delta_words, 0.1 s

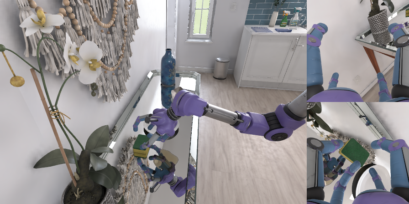R -48 579 614, -61 78 14, 24 1 97, 111, tips 0 -65 179, 61 0 179, 0 65 179, -4 0 157. L -61 560 -86, -73 7 68, 62 -35 70, 195, tips 0 110 179, 110 0 179, 0 -110 179, -110 0 179. Camera 1466, -2 54 84, 100 3 0

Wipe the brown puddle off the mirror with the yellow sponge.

R left 8 down 10 away 2 tipaway 0 close 1t500500500i500500500m500500500r508500492 L right 0
